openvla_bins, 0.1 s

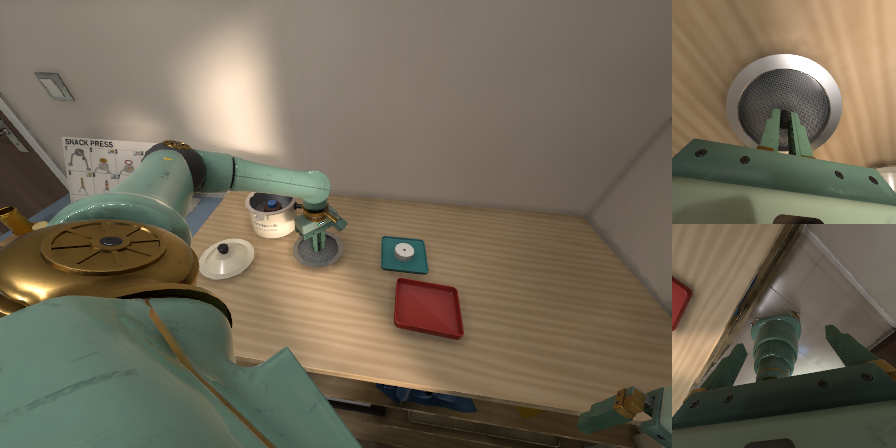R 348 271 278, 0 74 67, 67 50 -55, 110. L -54 64 761, -1 74 67, -80 40 -45, 13. Base. Head 48 42. Camera 577, 0 -74 -67

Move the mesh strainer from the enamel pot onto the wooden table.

128 128 128 128 128 128 255 128 128 128 128 128 128 0 128 128 128 128 128
